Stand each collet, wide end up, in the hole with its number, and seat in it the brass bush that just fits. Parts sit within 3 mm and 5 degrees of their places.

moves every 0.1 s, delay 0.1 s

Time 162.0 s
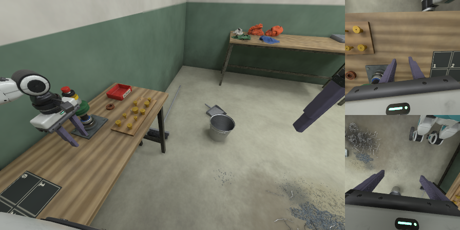C544 R591557296500600500402500521128e629507234 L404612329500600500480500402044e369537269

B557498464
R500500499 B553498466
B548499469
B543499473
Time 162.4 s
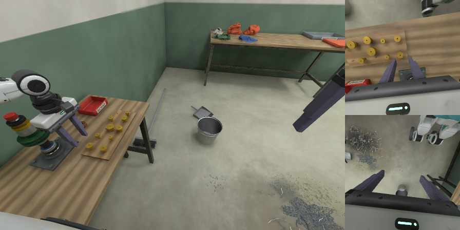C544 R591557296500600500402500521128e629507233 L404612329500600500480500402044e369537267

B538499477
B532499480
B525500484
L499500499 B518500488
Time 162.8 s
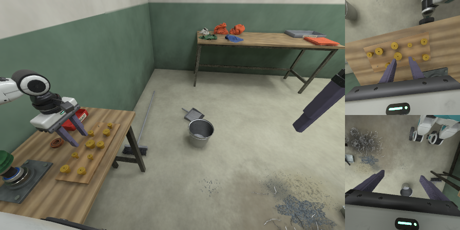C544 R591558296500600500402500521128e628507233 L404612329500600500480500402044e368537265

R499499499 B511500493
hold
hold
hold
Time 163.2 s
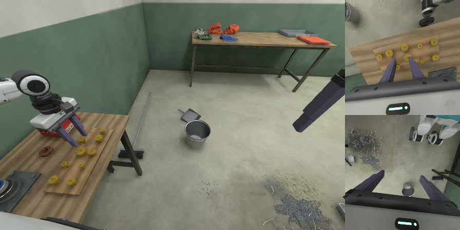C544 R591557296500600500402500521128e628507232 L404612329500600500480500402044e367537263

hold
hold
hold
hold
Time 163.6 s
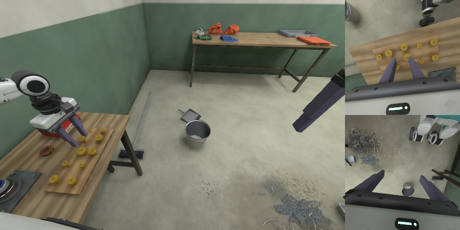C544 R591557296500600500402500521128e628507233 L404612329500600500480500402044e367537263

hold
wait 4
L497506496
L495513492
L493518490
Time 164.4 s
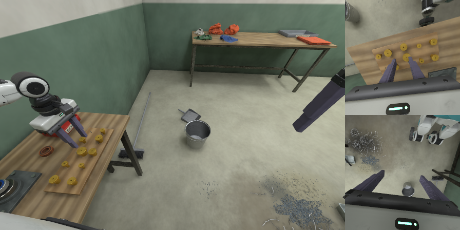C544 R591557296500600500402500521128e628507233 L403615327500600500480500402044e367537262

L493521490
L496520493
L499516497
L499514500
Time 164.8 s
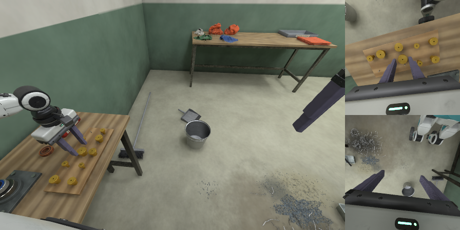C544 R591557296500600500402500521128e628507233 L401624324500600500480500402044e366538260

L500512500
L500507500
hold
hold
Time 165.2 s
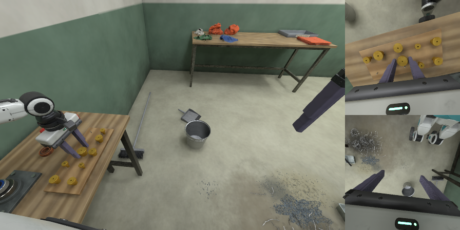C544 R591557296500600500402500521128e628507233 L401627324500600500480500402044e367538261

L500500500500500500460
L500500500500500500460
L500500500500500500460
hold
L500499500500500500464
hold
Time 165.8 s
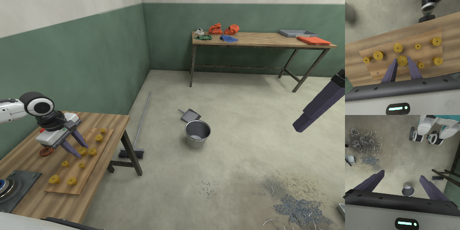C544 R591557296500600500402500521128e628507233 L401626324500600500480500402036e367538261

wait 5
L501499500
hold
hold
hold
L500492500
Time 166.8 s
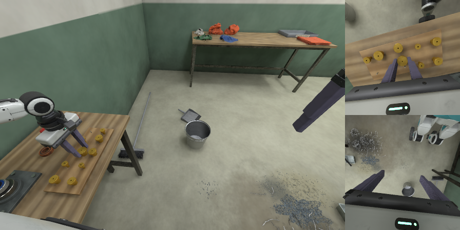C544 R591557296500600500402500521128e628507233 L401626324500600500480500402036e367538261

L500483500
L500473500
L500466500
L499463500
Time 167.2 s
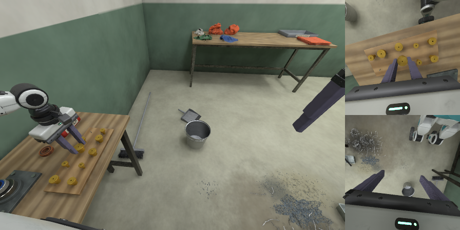C544 R591557296500600500402500521128e628507233 L401613324500600500480500402036e366537258

L500466499
L500474500
L500483500
L500492500
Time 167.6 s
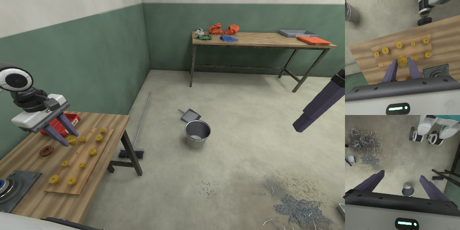C544 R591557296500600500402500521128e628507233 L401603324500600500480500402036e366536258

hold
hold
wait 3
L500501500
hold
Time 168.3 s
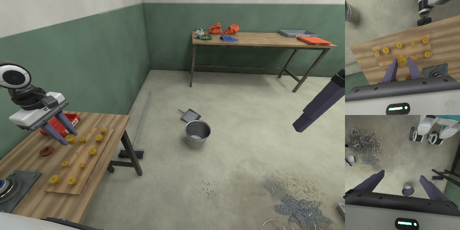C544 R591557296500600500402500521128e628507233 L401604324500600500480500402036e366536258

hold
hold
B498500502
B492500507
B484500515
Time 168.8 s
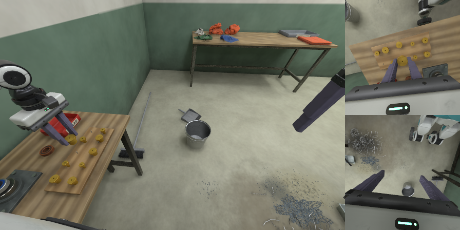C544 R591558296500600500402500521128e628507232 L401604324500600499480499402036e366536257

B476500523
R499499499 B469499530
B462498536
L500499498 B455498542
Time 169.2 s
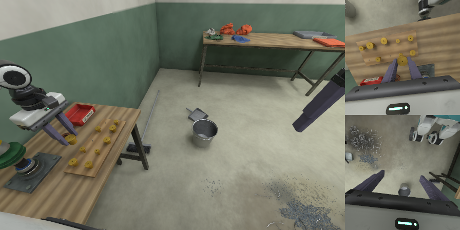C544 R591557296500600500402500521128e628507232 L401604324500600500480500402036e366536257

B450498548
R499499499 B445498554
B440497558
B436496561
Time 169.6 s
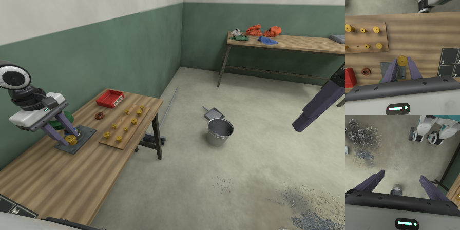C544 R591557296500600500402500521128e629507233 L401604324500600500480500402036e368536264

B434496564
B432496566
L499499500 B431496566
R500500500 B432495566
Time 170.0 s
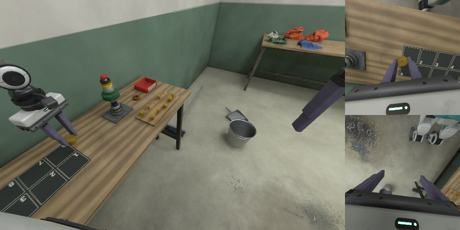C544 R591557296500600500402500521128e628507233 L400604324500600500480500402036e366536257

B433495565
B435496563
B438497560
B441497556
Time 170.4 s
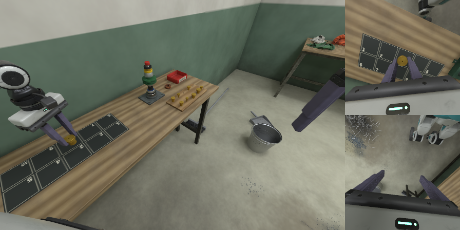C544 R591557296500600500402500521128e629507233 L400604324500600500480500402036e368536263

B446497552
L502499500 B452498547
R501501500 B458499541
B464499534
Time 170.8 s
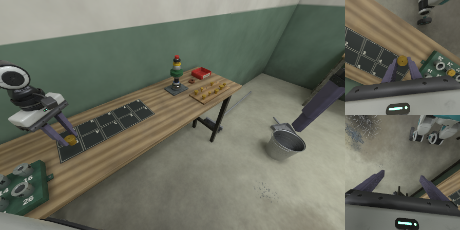C544 R591557296500600500402500521128e628507233 L401603324500600500480500402036e366536257

L500500501 B471499528
B479499521
R501501501 L501500501 B487500513
R502501501 L502500502
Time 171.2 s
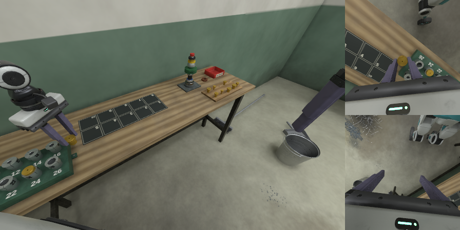C544 R591557296500600500402500521128e628507233 L401604324500600500480500402036e366536258

hold
hold
hold
R499499499
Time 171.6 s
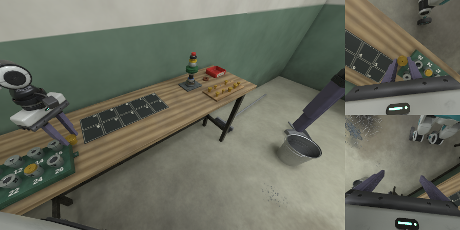C544 R591558296500600500402500521128e628507232 L401604324500600500480500402036e366536258

hold
R500500500
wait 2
L491500495
L481500489500501500500
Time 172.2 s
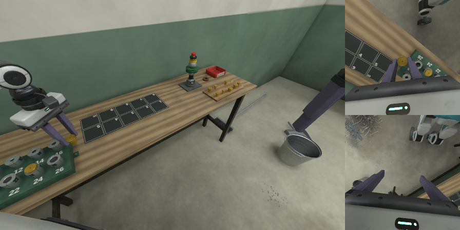C544 R591557296500600500402500521128e628507233 L400604324500600500480500402036e365536256

L470499482
L463499478500501500500
L464500478500502500500
L470501482
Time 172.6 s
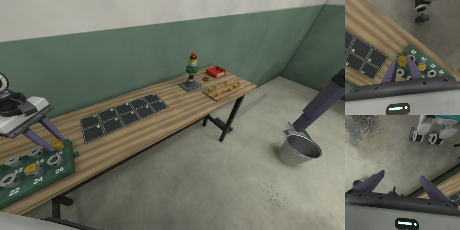C544 R591557296500600500402500521128e628507233 L385604314501600500478500403036e363535242

L481506489
L492509495
L498506499
hold
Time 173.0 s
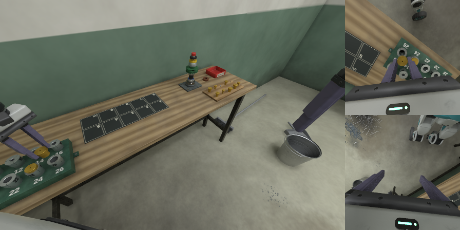C544 R591557296500600500402500521128e628507233 L380607311500600500477500403036e363535238

hold
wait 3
L501499501
hold
hold
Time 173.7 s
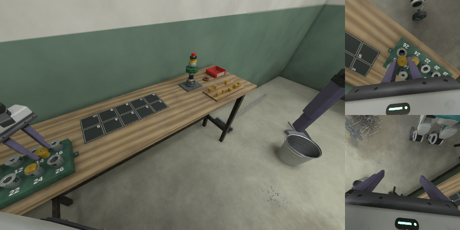C544 R591557296500600500402500521128e628507233 L380607312500600500477500403036e363535239

hold
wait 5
L505501499
L509504497
L509505497
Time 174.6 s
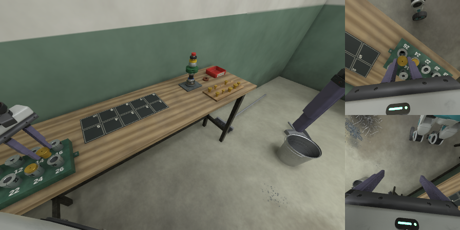C544 R591557296500600500402500521128e628507233 L382608311500600500477500403036e363534239

L506505498
L503506499
L501508499
L500508500
